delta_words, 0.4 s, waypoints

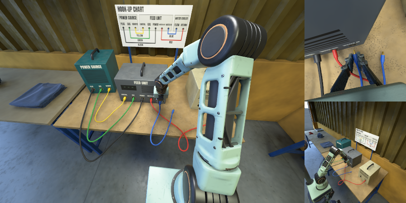R 62 586 556, 3 94 33, 100 0 -8, 15. Base. Camera 662, 0 72 69, 100 0 0

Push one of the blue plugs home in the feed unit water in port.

R right 1 down 1 away 3 tipaway 0 close 14
